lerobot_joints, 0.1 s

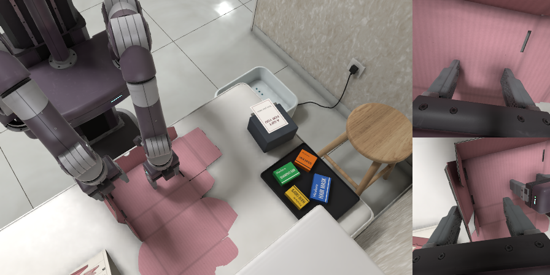R joints -10 17 11 106 12 47 1, 424 -92 839, -1 15 -99, -2 99 15, 70. L joints -19 29 24 95 0 31 20, 435 57 712, 1 0 -100, -1 100 0, 70. Torso joints 520. Base. Camera 843 -113 1754, -37 30 -88, 60 80 2
{"right_j1.pos": -10.0, "right_j2.pos": 17.0, "right_j3.pos": 10.5, "right_j4.pos": 105.6, "right_j5.pos": 11.5, "right_j6.pos": 46.5, "right_j7.pos": 1.2, "right_grip.pos": 75, "left_j1.pos": -19.3, "left_j2.pos": 29.2, "left_j3.pos": 24.3, "left_j4.pos": 95.0, "left_j5.pos": -0.2, "left_j6.pos": 31.3, "left_j7.pos": 20.1, "left_grip.pos": 74, "t1.pos": 519.7, "forward.pos": 0.0, "left.pos": 0.0, "turn_left.pos": 0.0}

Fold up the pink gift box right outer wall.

{"right_j1.pos": -16.7, "right_j2.pos": 18.9, "right_j3.pos": 9.7, "right_j4.pos": 103.2, "right_j5.pos": 5.2, "right_j6.pos": 47.3, "right_j7.pos": 12.3, "right_grip.pos": 74, "left_j1.pos": -19.3, "left_j2.pos": 30.2, "left_j3.pos": 24.9, "left_j4.pos": 94.9, "left_j5.pos": 0.1, "left_j6.pos": 30.1, "left_j7.pos": 19.3, "left_grip.pos": 74, "t1.pos": 518.8, "forward.pos": 0.0, "left.pos": -0.1, "turn_left.pos": 0.0}
